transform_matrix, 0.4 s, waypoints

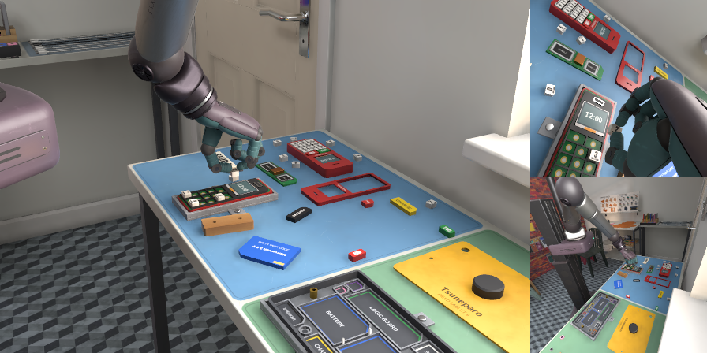R 439 -120 56, 0 -1 -100, 81 -59 1, 2, tips 18 34 107, 19 56 108, 6 45 63, -10 43 56, -22 42 51. Base. Camera -260 -647 450, 76 51 -41, 56 -83 0
matrix: 0.591 0.807 0.003 0.439 0.807 -0.591 -0.007 -0.120 -0.004 0.007 -1.000 0.056; gripper: 0.002; thumb: 0.018 0.034 0.107; index: 0.019 0.056 0.108; middle: 0.006 0.045 0.063; ring: -0.010 0.043 0.056; little: -0.022 0.042 0.051
base: 0.000 0.000 0.000

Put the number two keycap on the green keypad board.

matrix: 0.506 0.862 -0.004 0.425 0.862 -0.506 0.000 -0.091 -0.002 -0.003 -1.000 0.029; gripper: 0.000; thumb: 0.018 0.038 0.104; index: 0.020 0.052 0.106; middle: 0.006 0.044 0.063; ring: -0.011 0.042 0.057; little: -0.021 0.042 0.051
